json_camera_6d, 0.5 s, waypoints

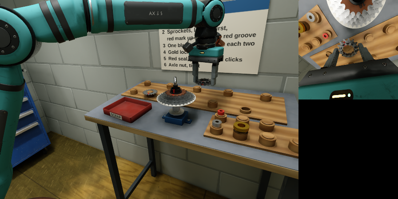R 207 -72 646, 9 91 41, -70 -23 67, 61. Base. Camera 351, -10 -91 -41
{"arm": {"position": [0.207, -0.072, 0.646], "rotation": [-0.706, 0.349, -0.617, -0.702, -0.232, 0.673], "gripper": 0.061}, "base": [0.000, 0.000, 0.000]}

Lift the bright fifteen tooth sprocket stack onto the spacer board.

{"arm": {"position": [0.257, -0.014, 0.693], "rotation": [-0.705, 0.354, -0.615, -0.703, -0.229, 0.673], "gripper": 0.052}, "base": [0.000, 0.000, 0.000]}
